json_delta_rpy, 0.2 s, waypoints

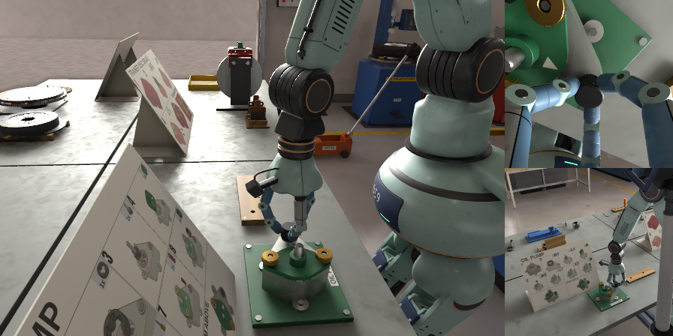R 319 167 80, -1 0 -100, 15 -99 0, 22, tips 0 -19 146, 18 7 145, -14 12 146. Base. Camera 416 678 456, -5 -89 -45, -100 4 2

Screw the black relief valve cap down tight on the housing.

{"arm": {"position": {"x": 1.4, "y": 0.1, "z": 1.0}, "rotation": {"roll": 0.2, "pitch": -0.5, "yaw": -7.5}, "grip": 0.05, "thumb": {"thumb_x": 0.0, "thumb_y": 22.2, "thumb_z": -12.3}, "index": {"index_x": -29.9, "index_y": -9.6, "index_z": -18.0}, "middle": {"middle_x": 23.9, "middle_y": -21.2, "middle_z": -19.8}}, "base": {"forward": 0.0, "left": 0.1, "turn_left": 0.0}}
